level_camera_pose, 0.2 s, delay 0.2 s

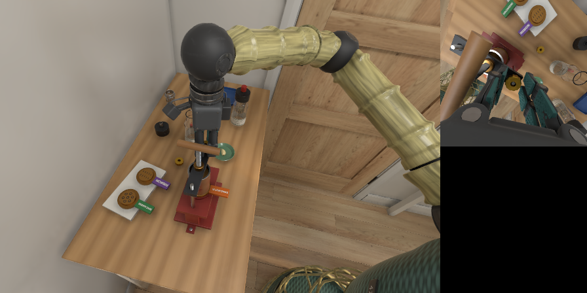R -7 414 337, 0 100 0, -8 0 100, 34. Camera 628, 5 78 62, 100 -7 0
R498604334500600500492500600034

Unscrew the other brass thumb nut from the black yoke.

R498604334500600500569500572034
